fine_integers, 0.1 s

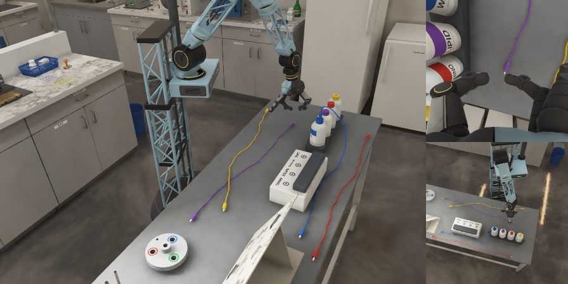R 615 -24 122, 16 -2 -99, -96 24 -16, 29, tips 0 -27 158, 30 125 157, 0 25 161, -30 125 157. Base. Camera 534 -1726 1039, -18 82 -55, 98 18 -6
61495,-2390,12184,-18546,23830,-1723,2936,0,-2749,15789,3034,12451,15714,0,2517,16058,-3034,12452,15691,0,0,0

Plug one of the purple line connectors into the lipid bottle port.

61042,-1341,10968,-17087,24152,188,2945,0,-2781,15798,3034,12404,15767,0,2527,16050,-3034,12456,15686,1,0,-3
